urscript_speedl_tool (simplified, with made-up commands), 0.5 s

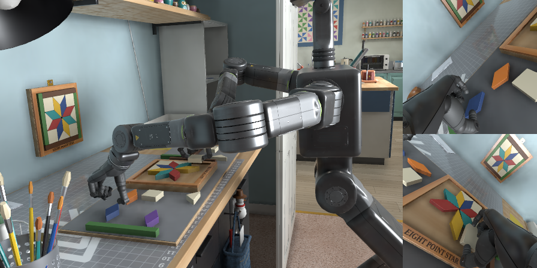R -35 371 1231, 1 100 3, -96 0 28, 28, tips 16 18 107, 17 77 108, 6 45 62, -10 43 56, -21 41 51. L -259 388 920, 0 100 0, 86 0 -52, 25, tips 16 -19 107, 17 -74 108, 6 -44 74, -10 -40 66, -21 -39 60. Base. Camera 1302, -1 22 98, 100 4 0

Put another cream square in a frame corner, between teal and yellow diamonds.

right: speedl(in_tool([-0.002, 0.000, 0.002, 0.00, 0.00, 0.00]), a=5)
right: rq_move(221)
right: set_thumb([0.000, 0.000, 0.000])
right: set_index([0.000, 0.000, 0.000])
right: set_middle([0.000, 0.000, 0.000])
right: set_ring([0.000, 0.000, 0.000])
right: set_little([0.000, 0.000, 0.000])
left: speedl(in_tool([0.001, 0.000, 0.000, 0.00, 0.00, 0.00]), a=5)
left: rq_move(188)
left: set_thumb([0.000, 0.000, 0.000])
left: set_index([0.000, 0.000, 0.000])
left: set_middle([0.000, 0.000, 0.000])
left: set_ring([0.000, 0.000, 0.000])
left: set_little([0.000, 0.000, 0.000])
set_base([0.000, 0.000, 0.000])
